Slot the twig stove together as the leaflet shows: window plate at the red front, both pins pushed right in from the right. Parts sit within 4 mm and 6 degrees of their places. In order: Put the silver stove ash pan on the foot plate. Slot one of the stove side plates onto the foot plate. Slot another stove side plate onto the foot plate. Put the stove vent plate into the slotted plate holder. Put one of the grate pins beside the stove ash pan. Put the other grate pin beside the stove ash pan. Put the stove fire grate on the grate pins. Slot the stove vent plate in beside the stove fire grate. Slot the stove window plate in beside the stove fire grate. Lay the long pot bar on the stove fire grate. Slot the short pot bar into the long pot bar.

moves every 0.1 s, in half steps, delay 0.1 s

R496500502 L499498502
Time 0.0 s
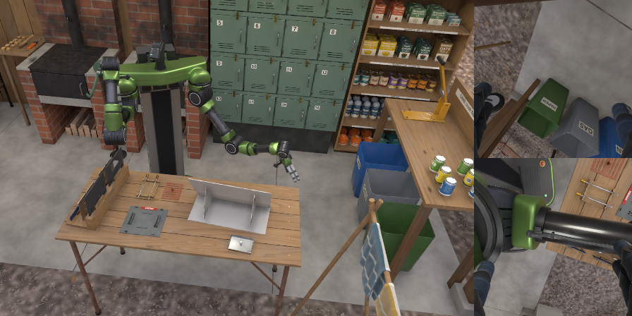C540 R345768690500600500533500406126t500425646i512574647m488574647e355787632 L597897693543588480475533591126t500575645i512426647m488426647e506869729

R496498502 L499496502
R496494502e503496499 L499490502e501492498
R497486501e503490499 L497482501e501484498
R497476501e503480499 L497474501e501476498
R497468501e503472499 L497466501e501466498
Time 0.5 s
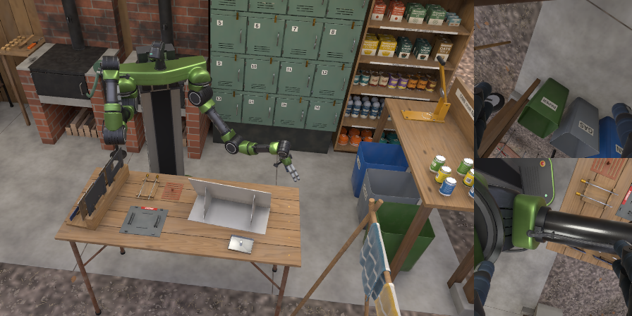C540 R345767690500600500533500406126t500425646i512574647m488574647e355786632 L597896693543588480475533591126t500575645i512426647m488426647e506868729

R496458502e503462499 L499458502e501458498
R498450503e503454499 L499448502e501450498
R498442503e502446501 L499440502e501444498
R498434503e502440501 L497432501e502440497
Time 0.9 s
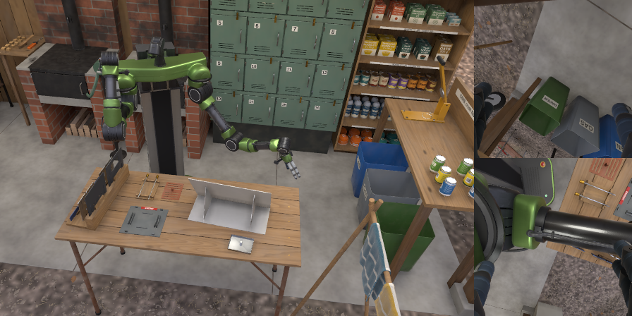C540 R345761690500600500533500406126t500425646i512574647m488574647e355780632 L597890693543588480475533591126t500575645i512426647m488426647e506863729

R497432501e502438501 L497430501e502438497
R497434501e502438501 L497432501e502438497
R497440501e502444501 L499436502e501440498
R496444502e503446499 L499440502e501442498
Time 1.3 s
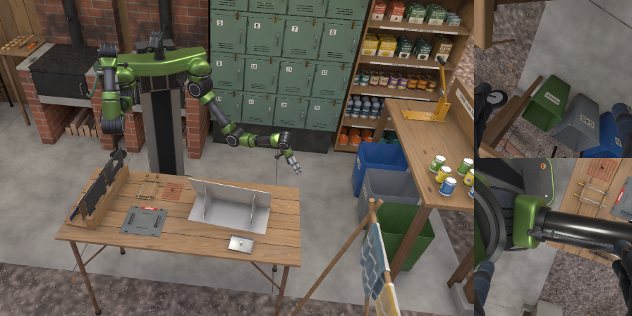C540 R346750690500600500533500406126t500425646i512574647m488574647e355770632 L597879693544588480475533591126t500575645i512426647m488426647e506854729

R496444502e501448498 L499442502e501442498
R496442502e500446500 L497440501e501442498
R496444502e501448498 L497442501e501442498
R496446502e503450499 L497444501e498442499
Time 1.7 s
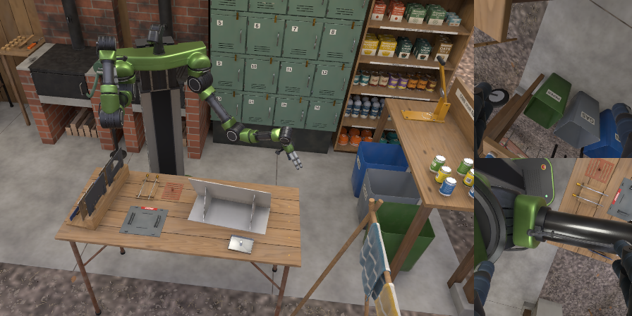C540 R345742690500600500533500406126t500425646i512574647m488574647e355761632 L597871693543588480475533591126t500575645i512426647m488426647e506845729

R496444502e503448499 L497442501e500442500
R497444501e503448499 L497442501e500442500
R497440501e503444499 L499438502e501442498
R497444501e503448499 L498442503e501442498
